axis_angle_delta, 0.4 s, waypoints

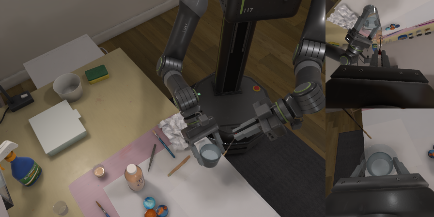R 630 -279 839, 66 33 -68, 45 -89 0, 76. L 642 -213 987, 9 -82 -57, 98 -2 19, 9. Camera 1043 -421 1709, -58 0 -81, 8 100 -6

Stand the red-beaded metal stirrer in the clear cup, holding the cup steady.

right position: 1.7 2.4 -2.1; rotation: 0.01 0.03 1.00 4.9; gripper: 7.3
left position: -0.2 0.4 0.3; rotation: 0.14 0.91 0.38 11.4; gripper: 0.6
